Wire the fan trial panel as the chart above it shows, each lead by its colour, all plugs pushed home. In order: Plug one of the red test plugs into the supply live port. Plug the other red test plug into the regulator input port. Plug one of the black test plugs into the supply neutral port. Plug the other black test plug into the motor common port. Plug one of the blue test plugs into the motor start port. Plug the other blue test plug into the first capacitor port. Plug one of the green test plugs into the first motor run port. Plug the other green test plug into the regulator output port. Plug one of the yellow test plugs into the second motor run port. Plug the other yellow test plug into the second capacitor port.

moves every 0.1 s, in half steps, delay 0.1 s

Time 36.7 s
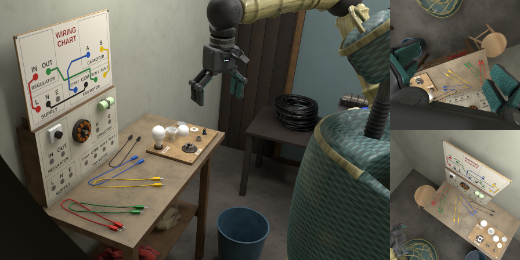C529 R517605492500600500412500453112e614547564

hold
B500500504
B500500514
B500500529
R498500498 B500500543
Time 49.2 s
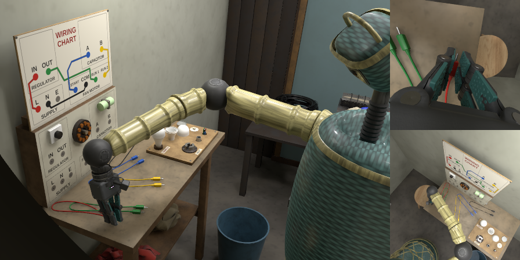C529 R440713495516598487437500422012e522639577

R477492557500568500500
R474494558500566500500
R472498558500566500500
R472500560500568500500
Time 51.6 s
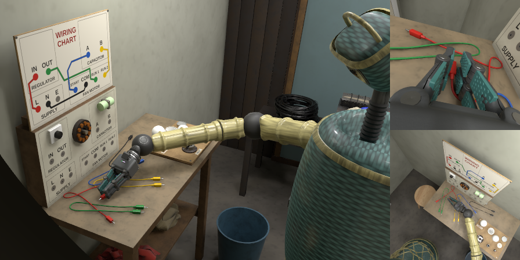C529 R426718534450537422416500554019e570689614

hold
R502508498500498498490
R501508496502498498490
R501508496502500500490
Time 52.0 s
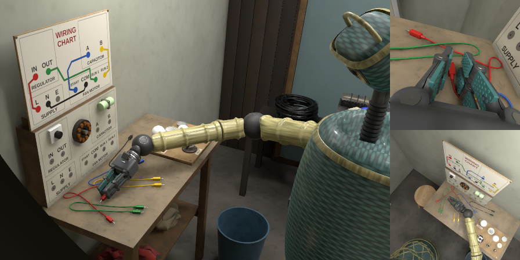C529 R426718534450537421416500554014e570689614

R501508496500500500494
R500508498500498498494
R501506496502498498494
hold
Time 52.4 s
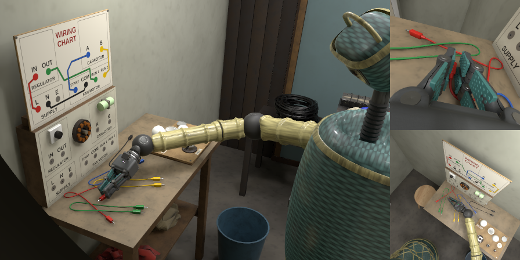C529 R426718534450537421416500554011e570689614

hold
R505480505502504500500
R509452508506510499500
R498422487523512498500e490422520
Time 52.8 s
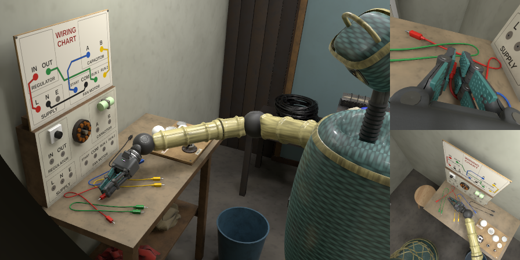C529 R427715535448538423417500556011e571688615

R486412458538510495500e459412502
R473420440547510491500e438404486
R468430435549512491500e420390470
R465440432549514491500e411370456
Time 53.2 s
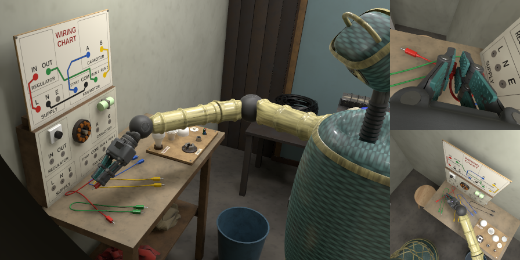C529 R423698526445559441421487560011e564670616

R461442427551516490500
R456448424547526489500e399370415
R454456426536542491500e403392401
R458478443517552495500
